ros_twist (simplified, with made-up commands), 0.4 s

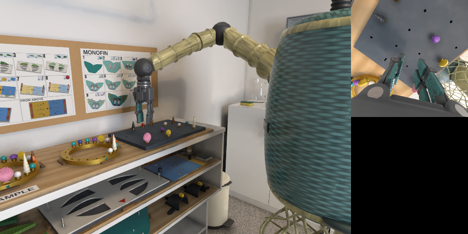R 672 -307 930, 1 1 -100, -99 10 -1, 33. Base. Camera 332 661 1162, 19 -96 -21, -98 -20 0

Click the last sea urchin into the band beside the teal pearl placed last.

twist: {linear: {x: -0.128, y: -0.117, z: -0.036}, angular: {x: -0.01, y: -0.01, z: 0.04}}
gripper: {position: 0.033}
cmd_vel: {linear: {x: 0.000, y: 0.000}, angular: {z: 0.000}}
